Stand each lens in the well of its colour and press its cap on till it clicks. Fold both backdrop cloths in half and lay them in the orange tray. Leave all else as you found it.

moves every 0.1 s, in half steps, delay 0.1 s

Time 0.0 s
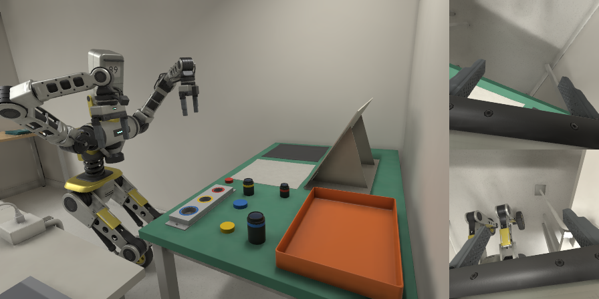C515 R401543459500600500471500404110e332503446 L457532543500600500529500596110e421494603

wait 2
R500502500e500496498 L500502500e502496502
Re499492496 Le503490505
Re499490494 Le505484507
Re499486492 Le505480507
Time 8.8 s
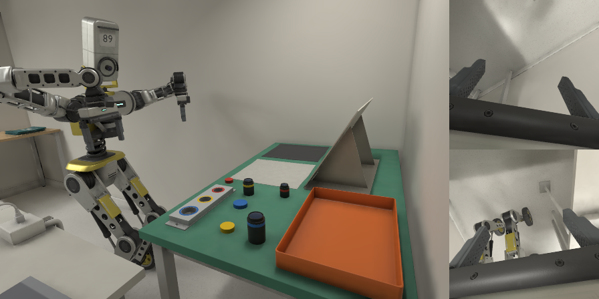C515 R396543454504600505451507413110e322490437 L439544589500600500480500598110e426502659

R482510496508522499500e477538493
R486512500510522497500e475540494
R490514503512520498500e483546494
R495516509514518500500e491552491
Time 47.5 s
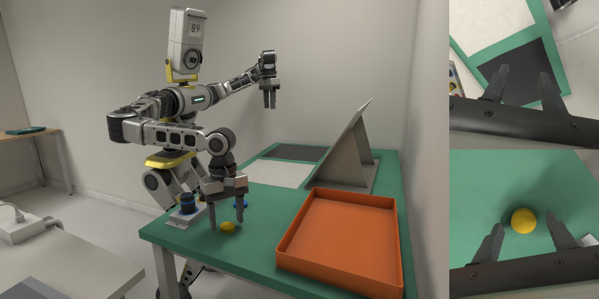C515 R495590392500600500408500461063e429524420 L548532539500600500466500594045e547492610

hold
R500500500
R500500500500500500460
R500500500500500500460
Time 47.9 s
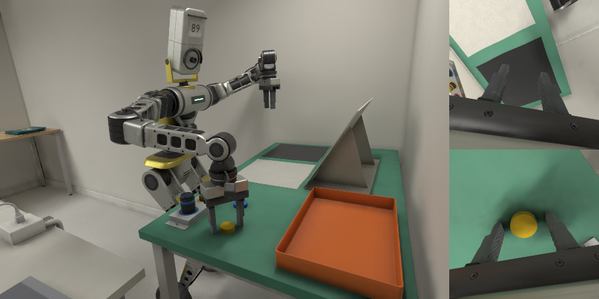C515 R495591392500600500408500461061e429525420 L548532539500600500466500594045e547492610

R500500500500500500460
R500500500500500500490
R500496500500500500490
R500480502500500500490
R497462508
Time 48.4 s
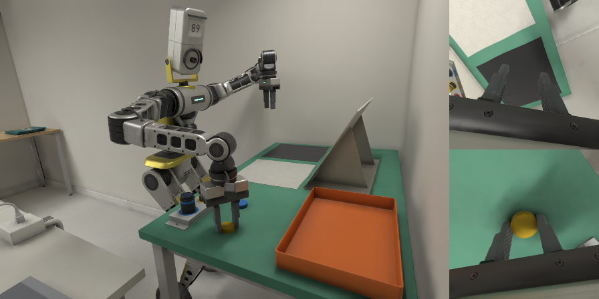C515 R495590392500600500408500461037e429524420 L548532539500600500466500594045e547492610

R488442525
R481428546
R471428563
R465436576
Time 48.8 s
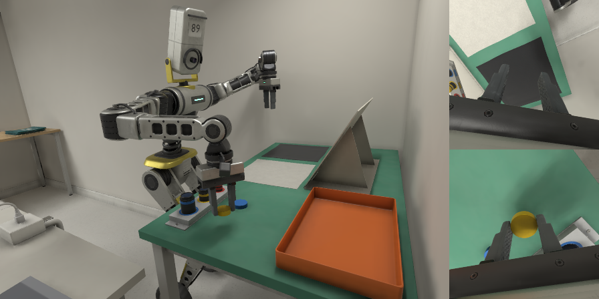C515 R493579398500600499408500461037e424521420 L548532539500600500466500594045e547492610

R460450587
R457468593
R459492591
R462512582
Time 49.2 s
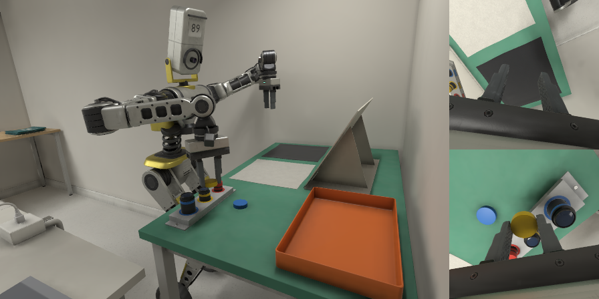C515 R482567418500600499408500461037e409517423 L548532539500600500466500594045e547492610

R474526555
R488532527
R497522510
R500508502
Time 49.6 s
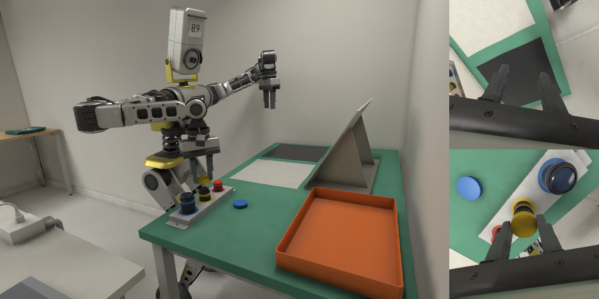C515 R478572428500600500408500461037e406516424 L548532539500600500466500594045e547492610

hold
hold
R502512500
R502524502
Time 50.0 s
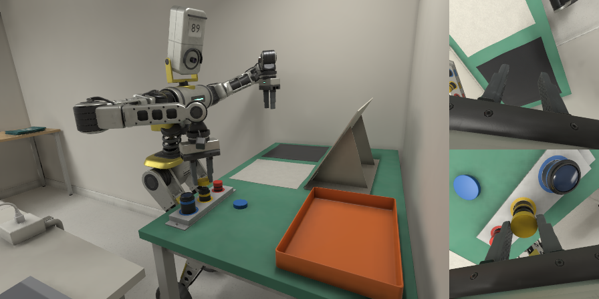C515 R478574429500600500408500461037e406516424 L548532539500600500466500594045e547492610

R502528502
R500524500
R500514500
R500506500500500500513
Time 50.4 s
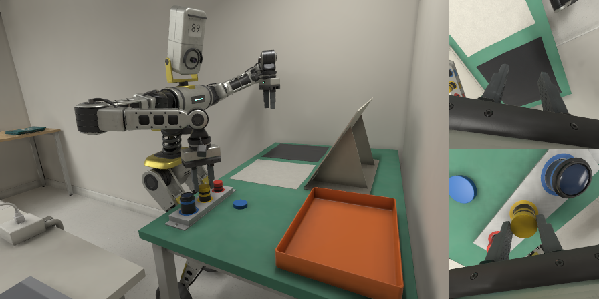C515 R478579429500600500408500461037e406517423 L548532539500600500466500594045e547492610

hold
hold
hold
R500496500
R500486500
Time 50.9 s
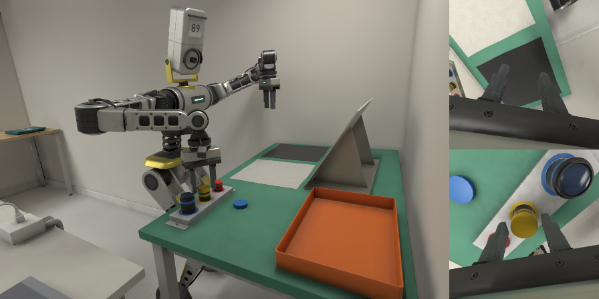C515 R478579429500600500408499461050e406517423 L548532539500600500466500594045e547492610

R500476498
R500480498
R500490500
hold
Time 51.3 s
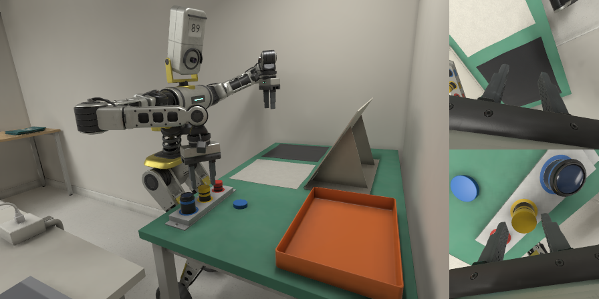C515 R478575429500600500408500461050e406517424 L548532539500600500466500594045e547492610

R500500500
R500500500500500500464
hold
hold
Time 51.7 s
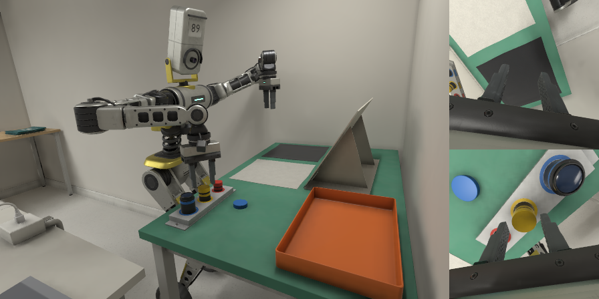C515 R478575429500600500408500461018e406517424 L548532539500600500466500594045e547492610

hold
R500502500
R500508500
R500514500
R500518500
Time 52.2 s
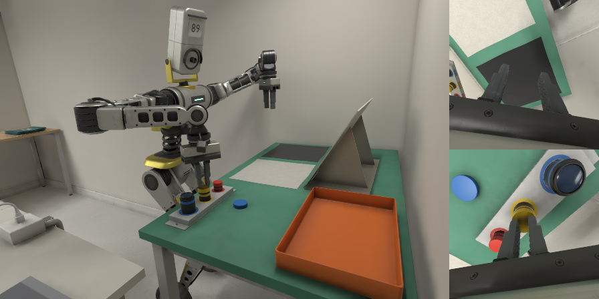C515 R478576429500600500408500461014e406517424 L548532539500600500466500594045e547492610

R500520500
R500528500
R498532500
R500532500
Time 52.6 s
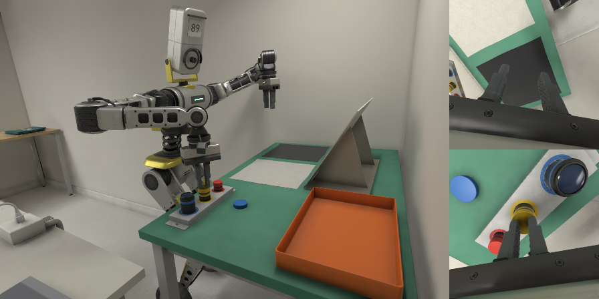C515 R478576429500600499408500461014e406517424 L548532540500600500466500594045e547492610

hold
hold
R500510500
R502492498502500502513
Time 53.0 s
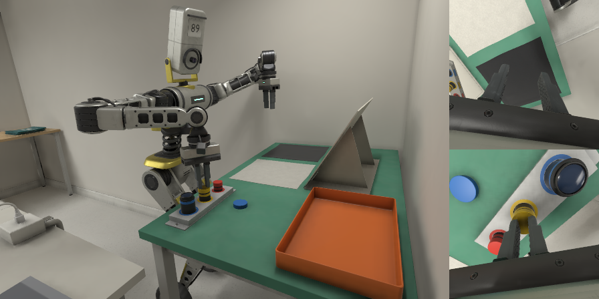C515 R478576429500600500408500461014e406517424 L548532539500600500466500594045e547492610

R517488496
R535490493500500498540
R559494486500500498540
R579496483500500500540e577508481
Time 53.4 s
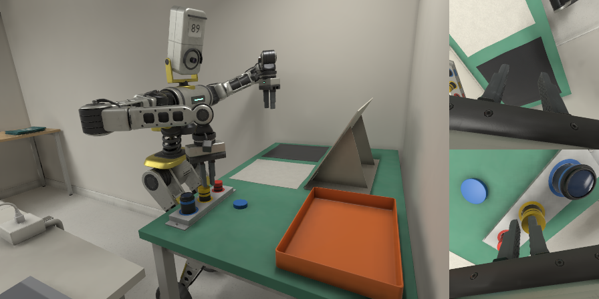C515 R486574427500600500408500461014e414519421 L548532539500600500466500594045e547492610

R585496482500502500540
R581494483500502500525
R562498488
R542498492
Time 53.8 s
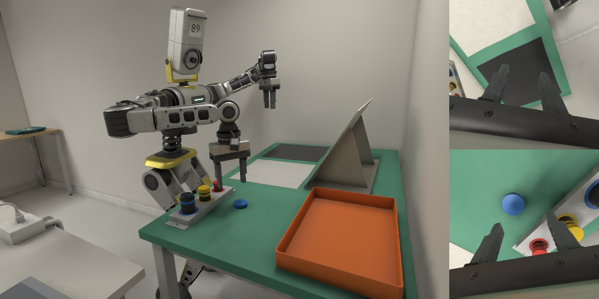C515 R503574424499600501408499462068e431521419 L548532539500600500466500594045e547492610

R519498495
hold
hold
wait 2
R500520500
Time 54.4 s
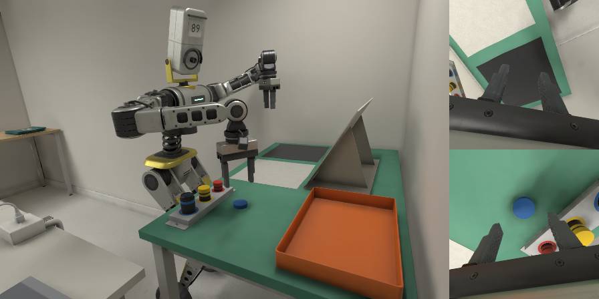C515 R505573423499600501408500462068e433521420 L548532539500600500466500594045e547492610

R500542502498498498500
R500558502
R500566500
R500558500
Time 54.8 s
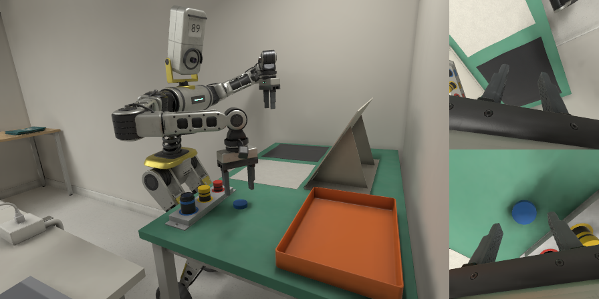C515 R505583423500600500408500461068e433524420 L548532539500600500466500594045e547492610

R500542500
R500522500
hold
hold
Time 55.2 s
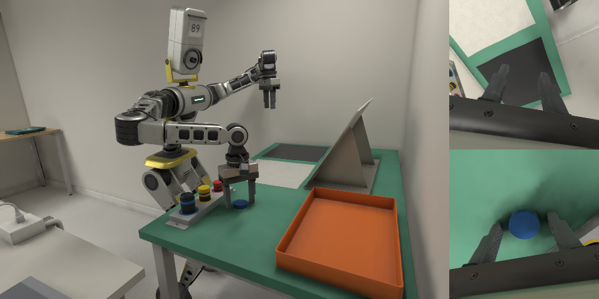C515 R505591423500600500408500461068e433526420 L548532539500600500466500594045e547492610

R500500500500500500460
R500500500500500500460
R500500500500500500460
R500500500500500500490
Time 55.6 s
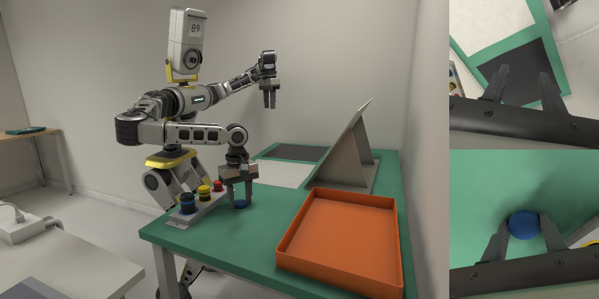C515 R505591423500600500408500461043e433526420 L548532539500600500466500594045e547492610

R500498500500500500490
R498482500500500500490
R496462499
R484438496
